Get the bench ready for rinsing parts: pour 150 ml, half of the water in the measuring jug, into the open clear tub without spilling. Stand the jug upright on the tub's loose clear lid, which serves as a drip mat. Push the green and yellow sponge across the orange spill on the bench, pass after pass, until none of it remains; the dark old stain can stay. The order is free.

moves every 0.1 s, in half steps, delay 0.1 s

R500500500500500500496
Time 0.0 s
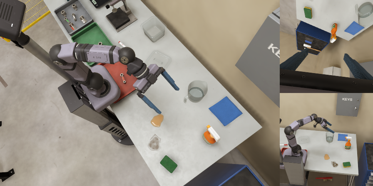C568 R497708309555568451563504577128e382663356

R502506503507508496500
R505518509516520488492
R508530516525534480500
R510540520534544475492
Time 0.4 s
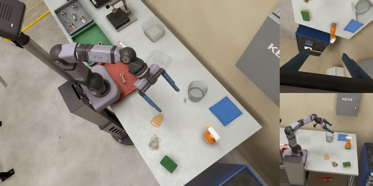C568 R497710310554569451571494570116e383663356

R511544522539550471500
R511546522539552469493
R510548524538552470500
R510546524538552470492
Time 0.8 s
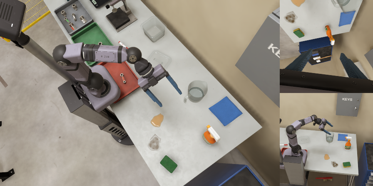C568 R499720315551571451586462535101e387663355

R510546524538554470500
R512546523536554471491
R513548525536552471500
R513548525536554471492
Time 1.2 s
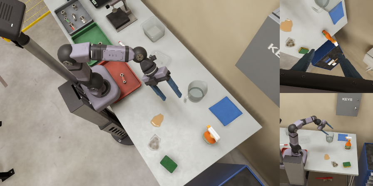C568 R502730320547573451580441488084e392662354

R511548526536554471500
R511550526535554469491
R511552526535556469500
R513550525533556470491
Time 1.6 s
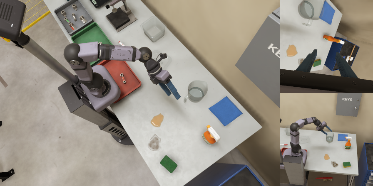C568 R504740326544576452551435444067e399663355

R514550527533556470500
R514552527532556471491
R512552528532556471500
R513554529532558471490
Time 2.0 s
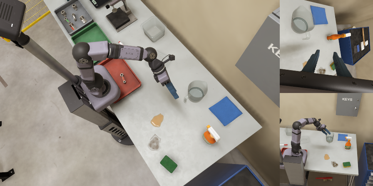C568 R507751331541578452508445417049e408664356

R513556529532558471500
R515558528532556471494
R517560532531556470500
R515562533529558471500
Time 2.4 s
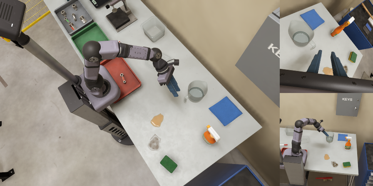C568 R511765338537580454456471415033e420668360

R515566536530558472500
R518566536528556473500
R517562532521546477500
R514552527516534483500
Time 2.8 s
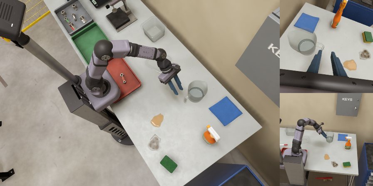C568 R514778345534582455425495435033e428672363

R508534516510520489500
R502512508504508495500
hold
hold
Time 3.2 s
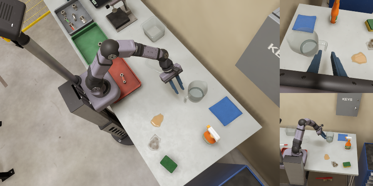C568 R515784348533583455417504445033e434676365

R501504497
R510520489
R518540480500500500497
R524554474
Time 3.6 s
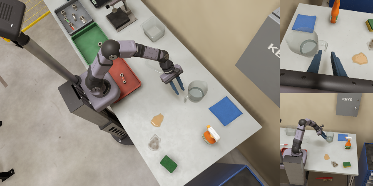C568 R516786347534583455417504445030e435677365

R524558471
R523556472
R521552473
R519548474
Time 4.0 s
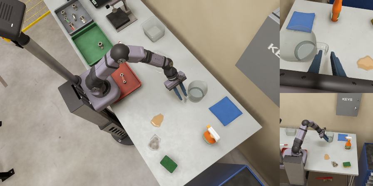C568 R521798341533583455417503445030e444684364

R520546476
R519542477
R515536482
R507520489
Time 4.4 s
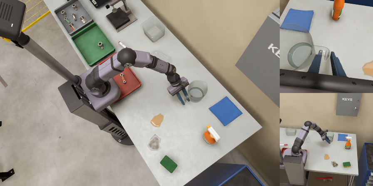C568 R526809335533583455417503445030e452693362

R502506496
hold
R500500500500500500470
hold
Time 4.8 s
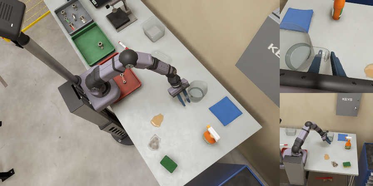C568 R526810334534583455417504445015e452693361

hold
hold
hold
hold
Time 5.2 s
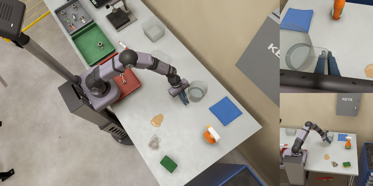C568 R526810334534583455417504445010e452693361

R500496500
R500476500500500500500
R500454500502500499500
R502442503
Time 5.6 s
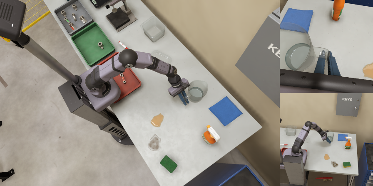C568 R526807334533583455417502444010e451693361

R500446500
R501466502
hold
hold
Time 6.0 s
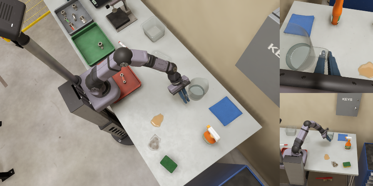C568 R526799335533583455417503445010e447687361

R495480515502492496500
R486464534502484496500
R476452560501472497500
R469452575499464498500
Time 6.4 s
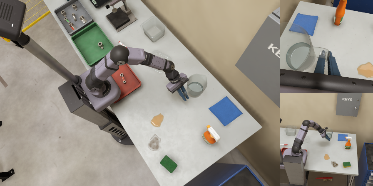C568 R524794339537583458422504438010e444684361

R469454592501458497500
R468460597502458499500
R471466602502456499500
R473470606500456500500
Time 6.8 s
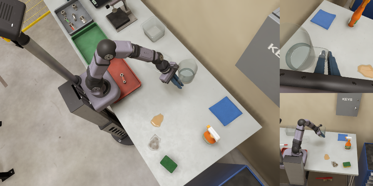C568 R517785359549583471445503416010e431674364

R476472606497458502500
R477470608492458502500
R480468606488458503500
R481468603483460503500
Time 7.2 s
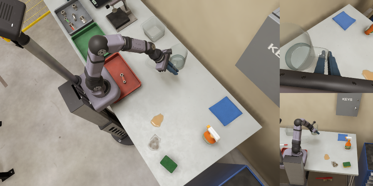C568 R512779381554582483474497403010e422670368

R484468604482462502500
R487468604481462500500
R487466604478464499500
R488466603477466497500
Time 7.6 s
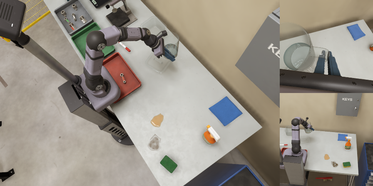C568 R509773403557581485503480402010e419671374

R488468603476468496500
R490468602477468493500
R488470603476468491500
R488474603475470490500
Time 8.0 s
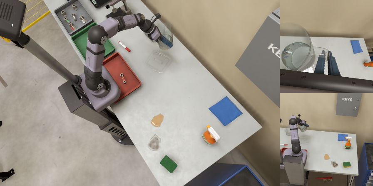C568 R506766425563576484525460412010e418674385

R487476602472474489500
R488480594471476487500
R488482576472482485500
R488484550474488485500
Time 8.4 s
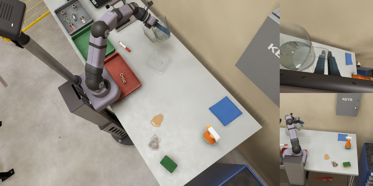C568 R504762446573565480535439429010e418682398

R492486529478494488500
R494490513485498491500
hold
hold
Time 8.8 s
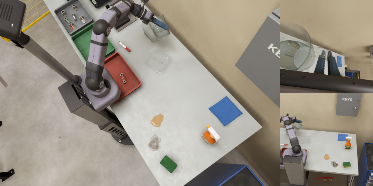C568 R502760451579555473532426441010e416690407

R499498498501500502500
hold
hold
hold
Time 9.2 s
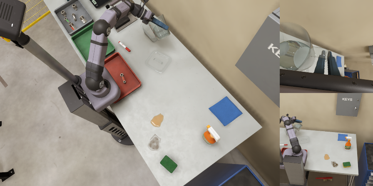C568 R502760451579555473532426441010e416690407

hold
hold
hold
hold
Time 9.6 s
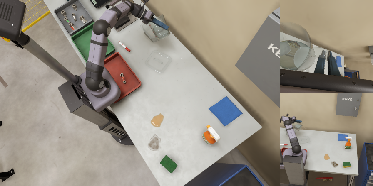C568 R502760451579555473532426441010e416690407

hold
hold
hold
hold
